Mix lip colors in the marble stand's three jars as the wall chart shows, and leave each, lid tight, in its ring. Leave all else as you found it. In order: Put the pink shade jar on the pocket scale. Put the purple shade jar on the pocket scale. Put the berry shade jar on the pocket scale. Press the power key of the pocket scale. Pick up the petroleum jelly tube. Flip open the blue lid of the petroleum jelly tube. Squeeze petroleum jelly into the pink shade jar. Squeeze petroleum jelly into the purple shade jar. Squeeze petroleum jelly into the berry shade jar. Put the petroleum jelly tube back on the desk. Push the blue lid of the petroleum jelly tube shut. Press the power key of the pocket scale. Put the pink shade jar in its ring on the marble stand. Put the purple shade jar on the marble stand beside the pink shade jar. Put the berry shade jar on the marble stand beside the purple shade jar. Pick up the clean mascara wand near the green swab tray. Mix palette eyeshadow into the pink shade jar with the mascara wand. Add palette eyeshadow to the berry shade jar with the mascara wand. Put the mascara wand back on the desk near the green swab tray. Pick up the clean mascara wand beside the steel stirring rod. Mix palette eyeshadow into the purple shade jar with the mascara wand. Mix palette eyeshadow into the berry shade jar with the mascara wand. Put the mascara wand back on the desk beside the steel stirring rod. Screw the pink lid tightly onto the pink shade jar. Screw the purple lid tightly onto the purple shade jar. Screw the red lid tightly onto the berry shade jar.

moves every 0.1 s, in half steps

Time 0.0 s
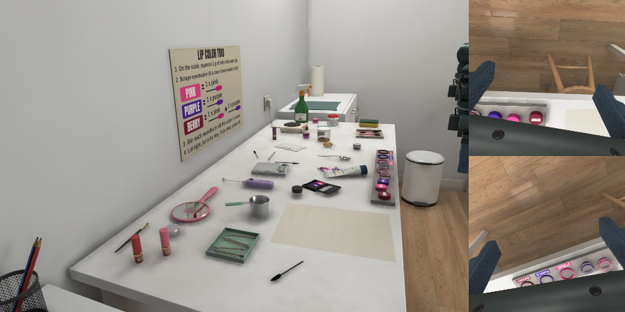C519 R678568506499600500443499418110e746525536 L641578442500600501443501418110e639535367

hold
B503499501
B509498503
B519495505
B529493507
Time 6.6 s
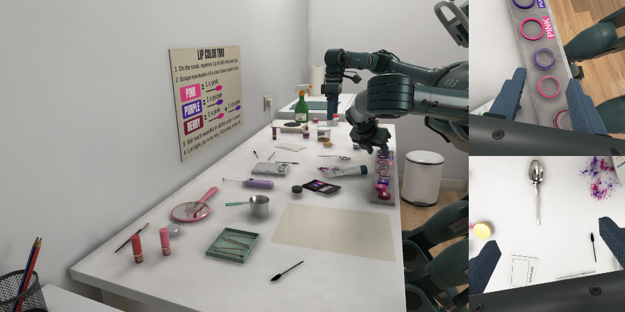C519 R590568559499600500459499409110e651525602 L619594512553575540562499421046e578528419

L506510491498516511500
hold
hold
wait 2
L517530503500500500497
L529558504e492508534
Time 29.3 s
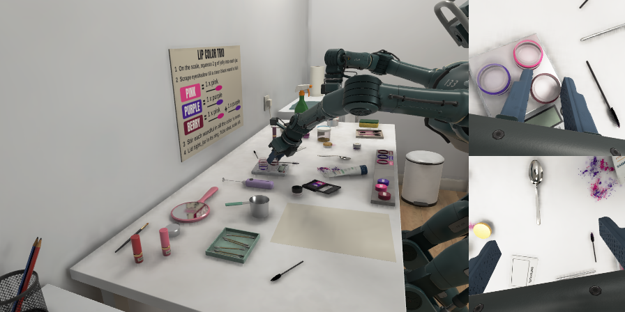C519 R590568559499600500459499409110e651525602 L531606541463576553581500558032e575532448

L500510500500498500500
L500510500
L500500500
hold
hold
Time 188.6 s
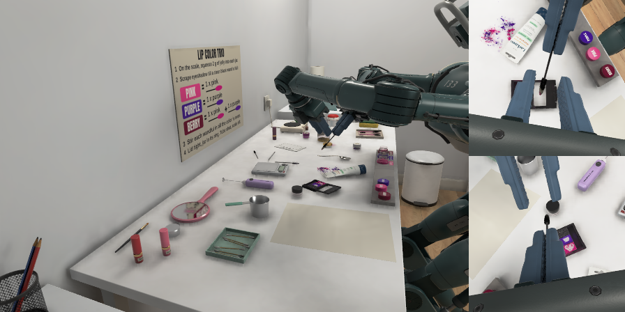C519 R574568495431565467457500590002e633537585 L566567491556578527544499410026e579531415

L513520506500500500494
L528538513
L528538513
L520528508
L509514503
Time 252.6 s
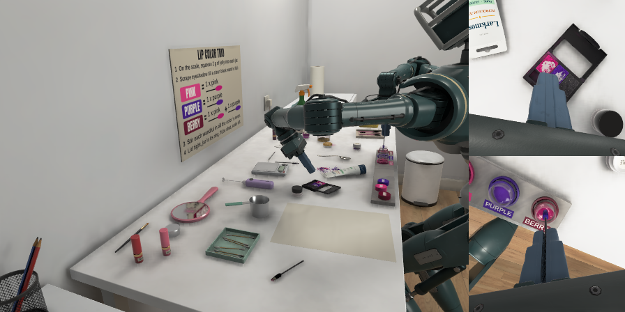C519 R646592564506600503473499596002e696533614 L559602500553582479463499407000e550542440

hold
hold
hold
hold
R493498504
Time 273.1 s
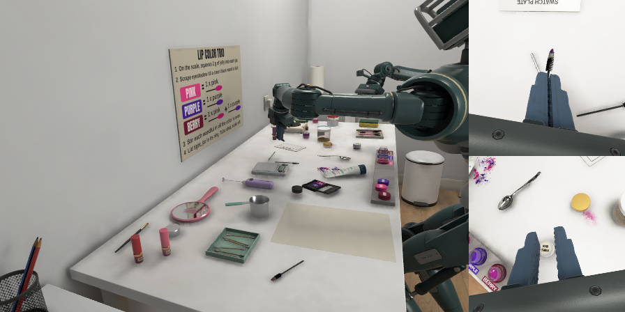C519 R627573595440576474465504594018e732549613 L541596579500594535559528424002e549542485

R539516529503530493500 L429524523509414467500
R540516528503530493500 L429524523509414467500
R540514528504528492500 L427522524511414469500
R540516528504528492500 L428524522511416469500
R540514528503530493500 L440536518508430476500
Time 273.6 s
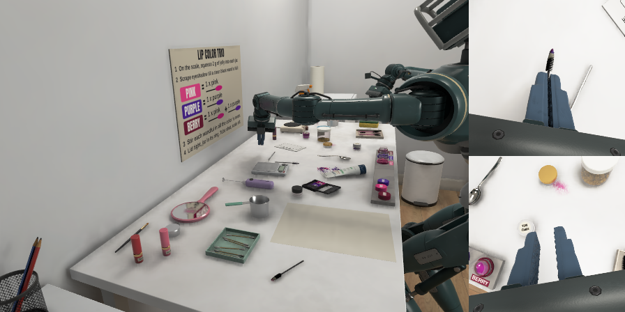C519 R638578603440580494492502600018e743548609 L521603585498591542600505493002e551548492

R538514528503528493500 L458546513506450484500
R532512522504522495500 L477540508504472492500
R522508514502514496500 L491530501
R510504508501508497500 L500514500
R504502502
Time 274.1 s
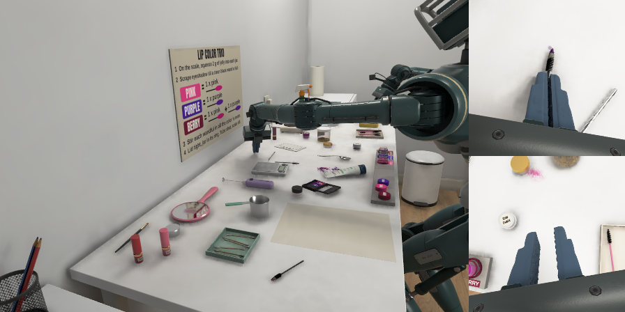C519 R644580608443582504508500600018e749547606 L517611586495590543599500510002e553552496

L500500500
hold
hold
L501502502
L501506502
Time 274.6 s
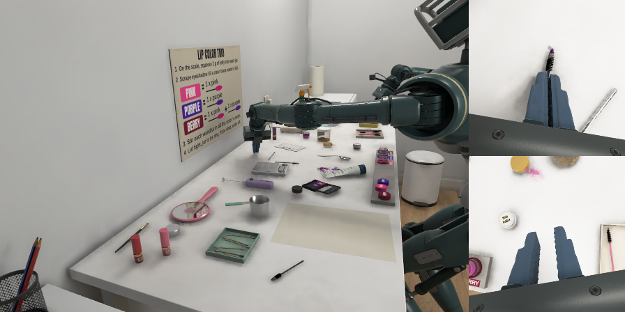C519 R644580608443582504508500600018e749547606 L517611587495590543599500510002e553553496

L500508500
L500510500
L500510500
L500500500
hold
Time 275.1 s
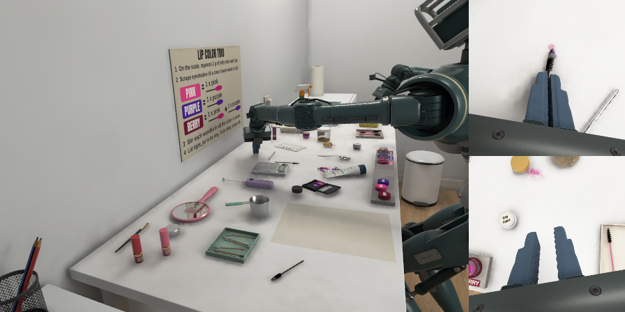C519 R644580608443582504507500600018e749547606 L517612587495590544599500510002e553553496

hold
hold
hold
hold
L500500500499500498514
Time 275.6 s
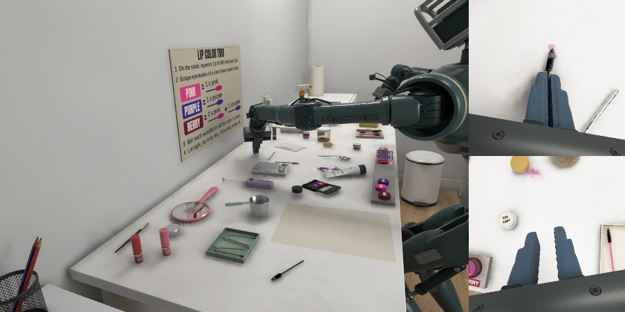C519 R644580607443582504507500600018e749547606 L517612587495590543599500510003e553553496

hold
L500500500
hold
hold
hold
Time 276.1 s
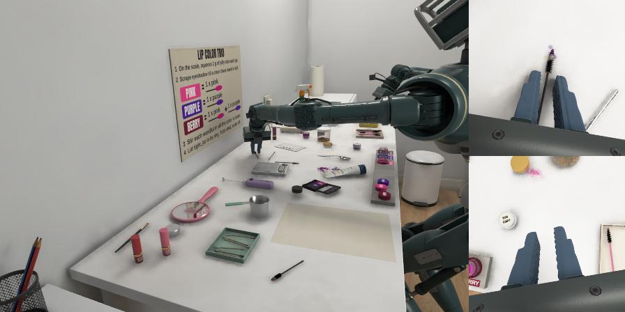C519 R644580608443582504507500600018e749547606 L517612587496590543599500510016e553553496

L500472500
L500442500
L500422500
L502426499
L502454499
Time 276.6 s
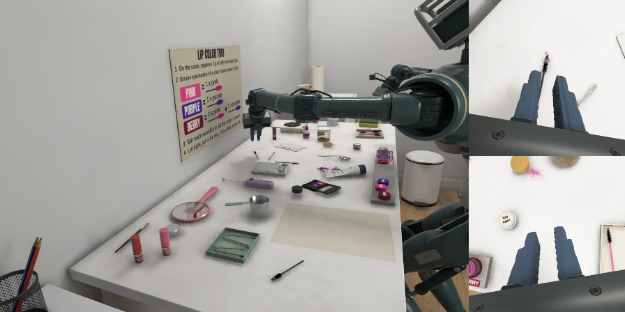C519 R644580608443582504507500600018e749547606 L517596587496590543599500510016e552546495

L500486500
hold
hold
hold
B497497503
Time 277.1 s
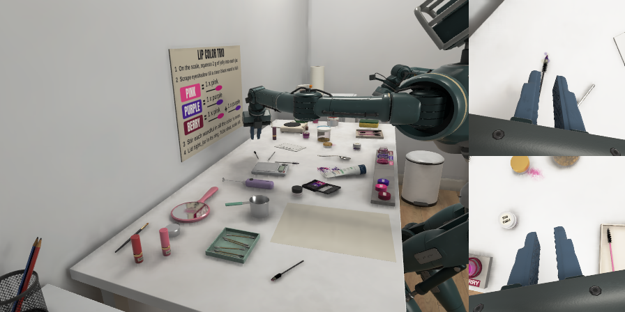C519 R644580607443582504507500600018e749547606 L517595586496590543599500510016e553545495

L500500500 B493492509
B488487516
B483481522
B478476527
B474472532
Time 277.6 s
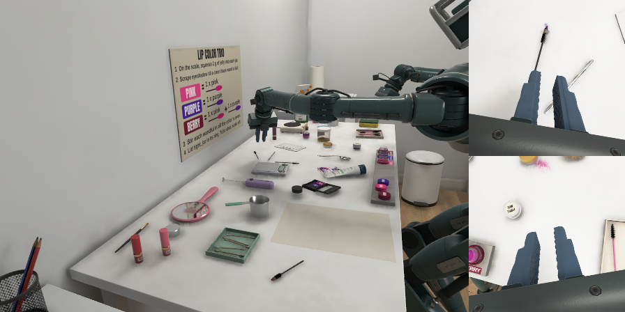C519 R648580605443582500500500600018e752547610 L523595574493590542598500518016e563545487

B472469536
B470465540
B468463541
B466462543
B466462543
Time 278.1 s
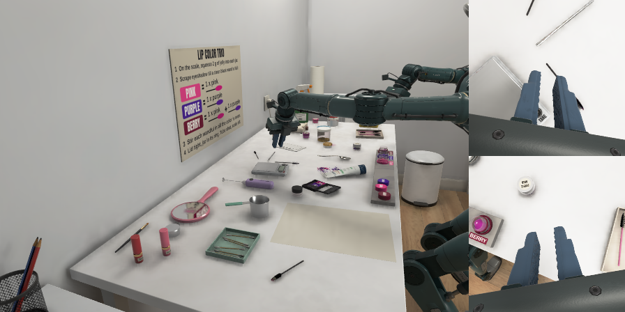C519 R657580600443582491485500599018e759547621 L538595551486590541595500532016e590545471

B467463543
B469464541
B471467538
B474471534
B477474530
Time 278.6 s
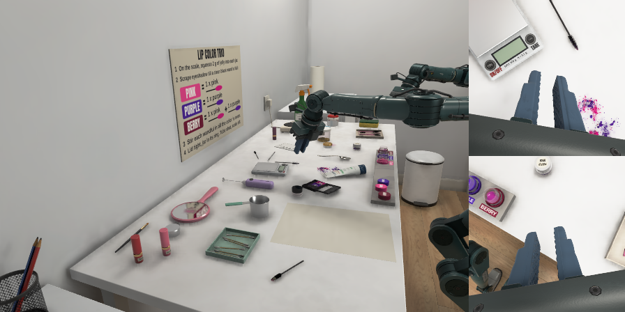C519 R666580597445582483471500596018e764547633 L555595531481590539589500546016e619545459

B481478525
B485483520
B490489513
B494495506
hold
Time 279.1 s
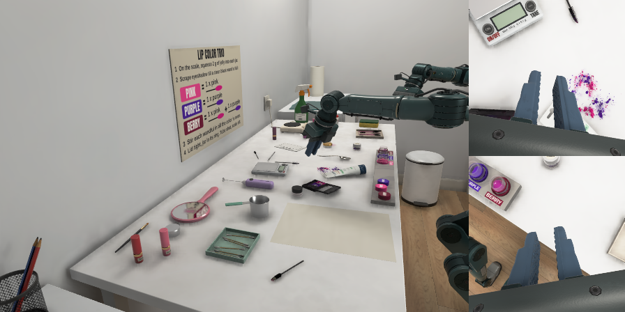C519 R669580596446582480465500594018e766547638 L563595524479590537586500550016e632545456

hold
hold
hold
L503500498499496498530
L520498479501482490500
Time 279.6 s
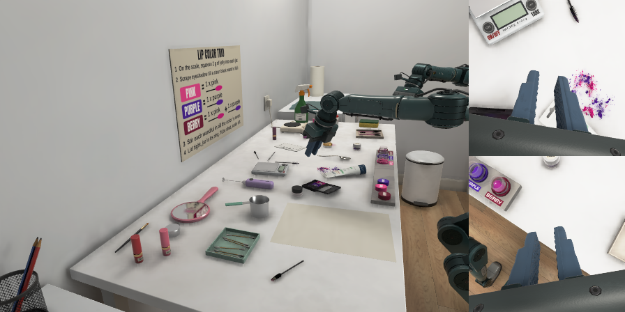C519 R669580596446582480466500594018e766547638 L563595524479591536585499553023e632545456

L541494456501462480500
L561492433499440469500
L578494419494424463500
L586500412492416462500
L586506409491412465500
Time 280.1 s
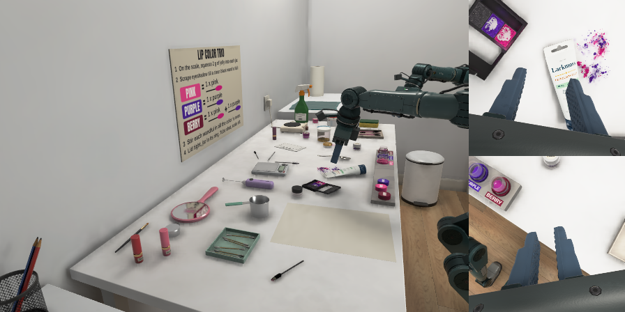C519 R669580596446582480465500594018e766547638 L582594504487597522534484593046e635541435

L586512409491410468500
L584514410488412472500
L584520410486410476500
L582524414484412479500e534498439
L567522431486430486500e528496455
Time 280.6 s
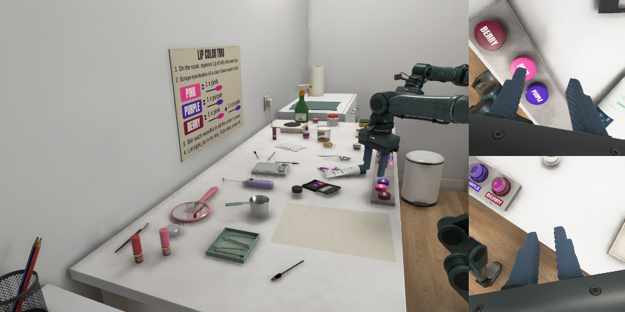C519 R669580596446582480465500594018e766547638 L604599481497600504454495589046e644540416

L546516453489452491500
L522510476494474494500
L507504493
hold
hold
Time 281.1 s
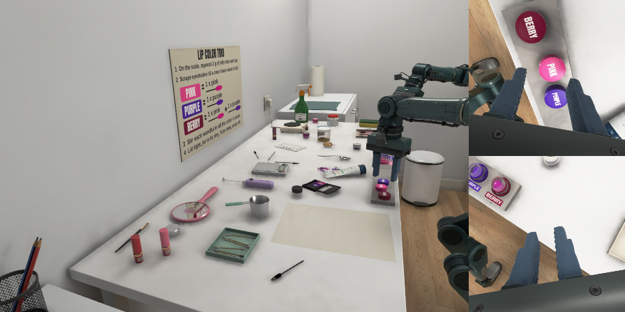C519 R669580596446582480466500594018e766547638 L608601476500600500440500580046e647540412

hold
L495522503
L490542507
L492546506
L497534502
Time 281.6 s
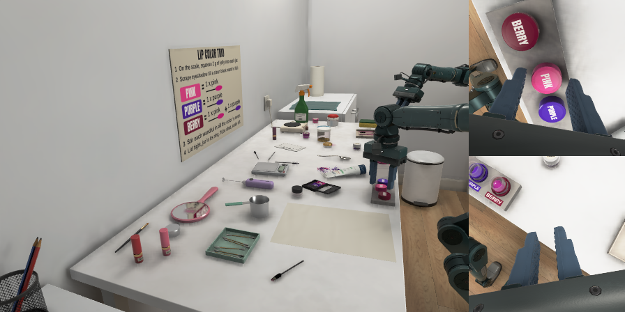C519 R669580596446582480466500594018e766547638 L607608477500600500440500580046e645542413

L499518498
hold
hold
hold
L500500500500498500460
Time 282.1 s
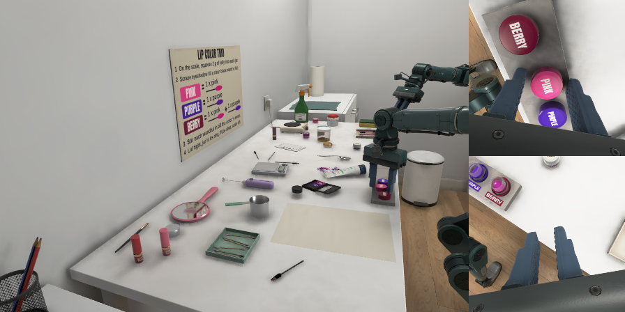C519 R669580596446582480466500594018e766547638 L606610477500600500440500580044e645543413

L500500500500498500460
L500500500500500500460
hold
hold
hold
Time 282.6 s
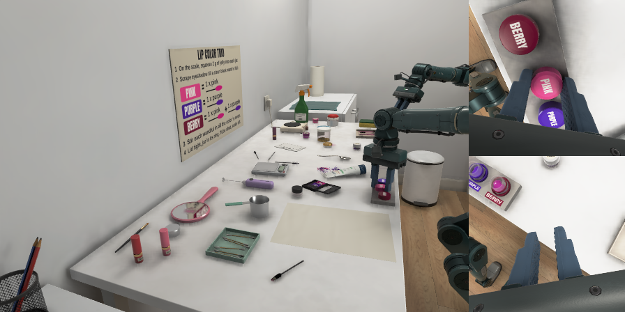C519 R669580596446582480466500594018e766547638 L606610477500600500439500580033e645543413

hold
hold
R493502483494496509528 L501480502
R487506466488492518500 L504460507
R480510448483486525500 L515450533500496500500
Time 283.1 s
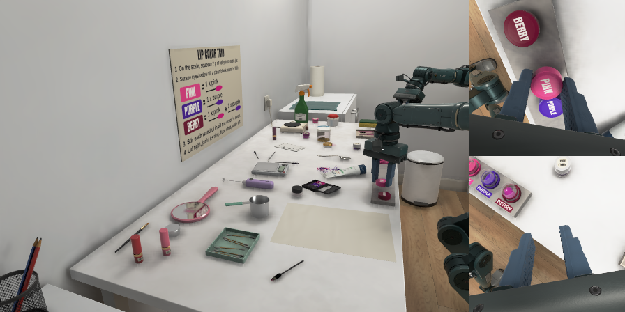C519 R667581591440576473461503592034e767548638 L607604478500600500439500579033e646542413

R474510436479484533500 L529450565500492500500
R475510430476482535500 L541460590500488500500
R475510430477482537500 L548472600502488499500e468478567
R477508429477482537500 L550482604502488499500e469476576
R478508431476482535500 L548486605500488500500
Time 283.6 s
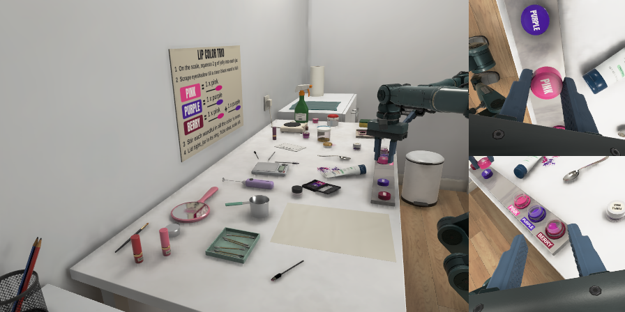C519 R660583572427545449445506583046e766555637 L619596503500600500431500572033e638537428

R480508437477482534500 L546490599500488500500
R482506440479484533500 L542496592502488499500
R484504443481486529500 L538500583502488499500
R485506448482486527500 L536502579500490500500
R485504452483486525500 L534504576500492500500
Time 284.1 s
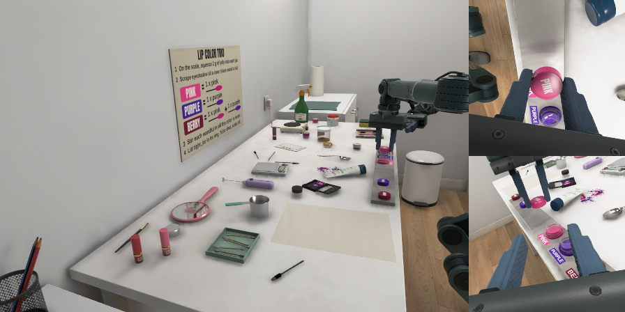C519 R655585557428514432432503573046e759570634 L630595527500600500424500565033e633535450

R488504460485490524500 L530506567502492499500
R491502468487492521500 L525506553502492499500
R496502479492494513500 L517504532
L505502511
hold
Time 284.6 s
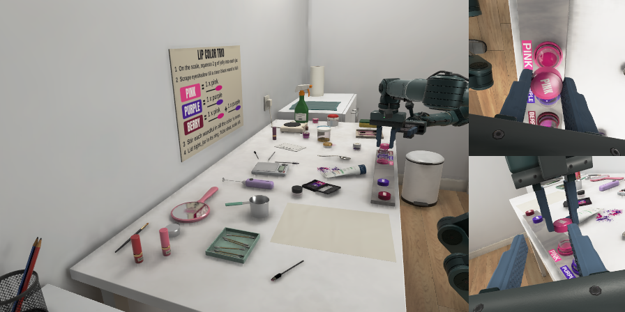C519 R654586551431500428428500569046e759591624 L634596536501600500421500562033e633535461

hold
L494518492499480503500
L491536487499464503500
L492538488500472500500
L497526495
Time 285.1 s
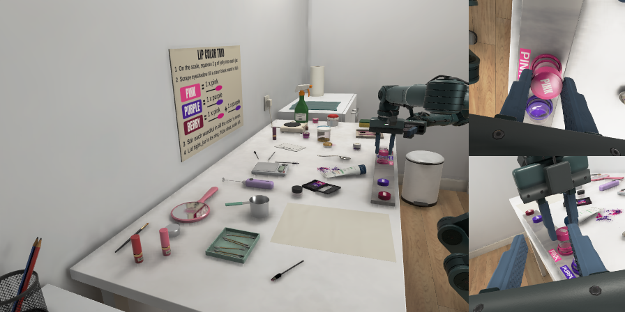C519 R654586551431500428428500569046e759591624 L633602534500600500411500546033e633538460

L500514500
hold
L500500500
hold
L500500500
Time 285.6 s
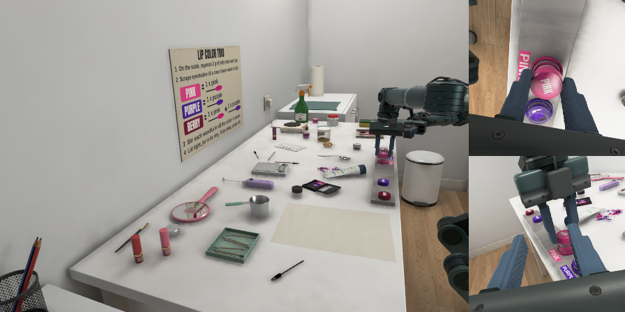C519 R654586551431500428428500569046e759591624 L633604534500600500411500547033e633539459

L500506500
L500512500
L500514500
L500514500500506500500
L500514500498538501500
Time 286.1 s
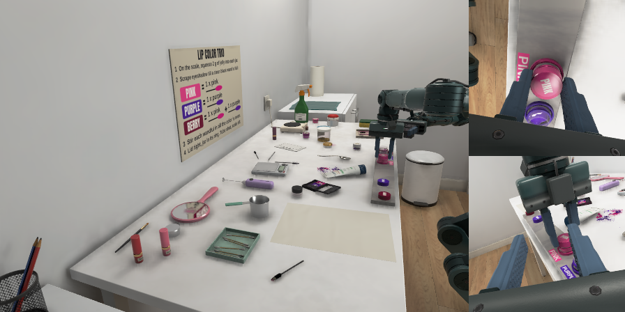C519 R654586551431500428428500569046e759591624 L633606535499600500414499551033e633540460

L500516500498572501500
L500516500500590500500
L500516500500594500500
L502516499500596500500
L502516499499596498500
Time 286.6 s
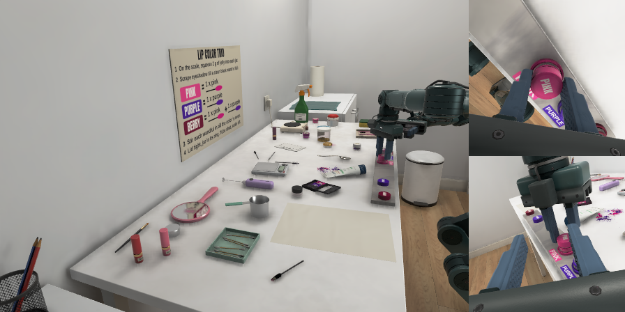C519 R654586551431500428428500569046e759591624 L633606535499600501479499598033e632541459

L502514499499596498500
L501514497498596501500
L501516497500596500500
L501516497499596498500
L501514497497596499500
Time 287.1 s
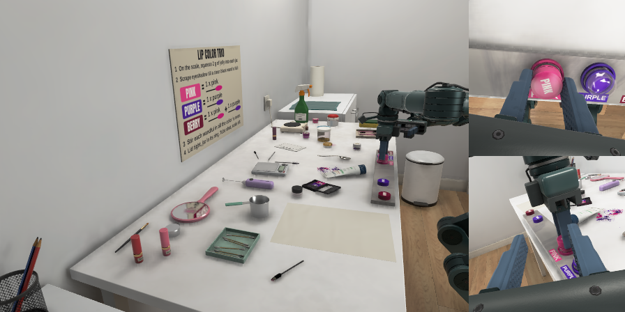C519 R654586551431500428428500569046e759591624 L633606535500600501562499579033e632542459

L501516497498594501500
L501516497500594500500
L501516497499596498500
L501514497497596499500
L501516497498596501500
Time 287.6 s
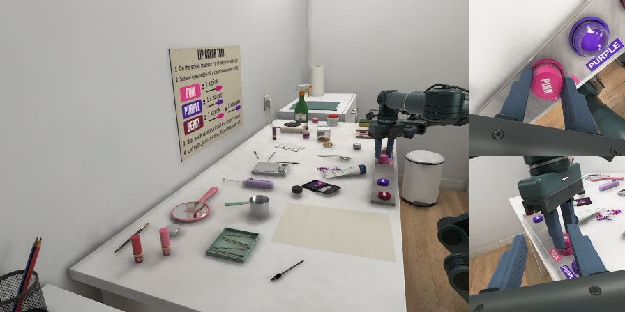C519 R654586551431500428428500569046e759591624 L633606535500600501600500503033e632543459

L499516496498596501500
L499516496497594499500
L499516496497596499500
L499516496497596499500
L499516496497594499500
